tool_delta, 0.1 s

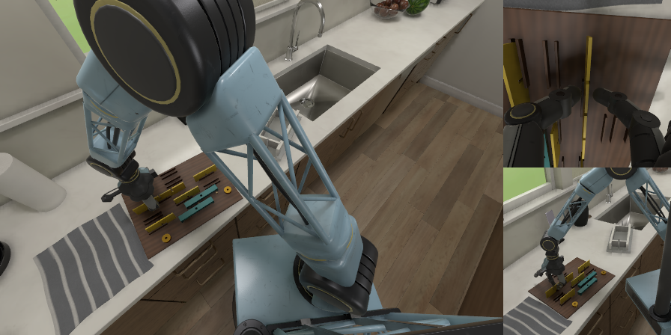R -371 708 331, -4 100 4, -59 -5 81, 15, tips 0 -20 176, 30 125 157, 0 18 178, -30 125 157. Camera 1676, 0 83 56, 100 0 0

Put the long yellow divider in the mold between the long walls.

R500500500500500500496t500504500i500500500m500496500r500499501
